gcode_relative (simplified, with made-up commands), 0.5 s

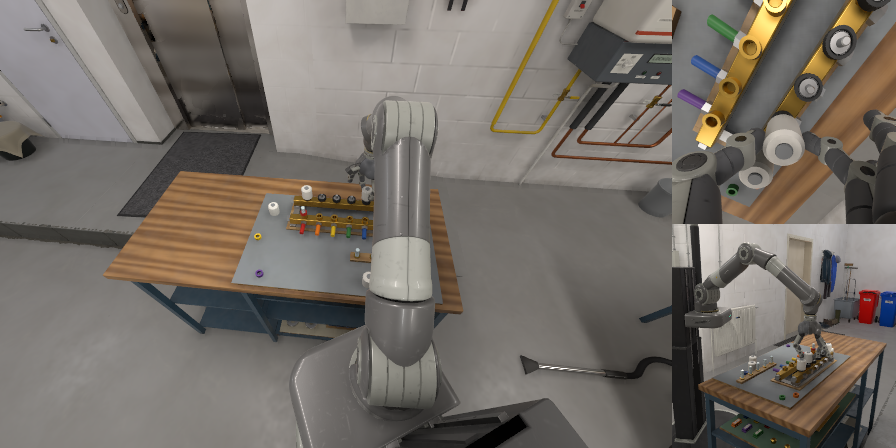R 665 -277 140, 1 0 -100, 100 3 1, 36, tips 0 -31 175, 30 95 176, 0 28 178, -30 107 171. Base. Head -22 51. Camera 12 128 861, 58 -24 -77, -38 -92 0

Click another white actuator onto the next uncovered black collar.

G91 G1 X0.7 Y0.1 Z-2.5 A0.0 B0.0 C0.0 S21.2
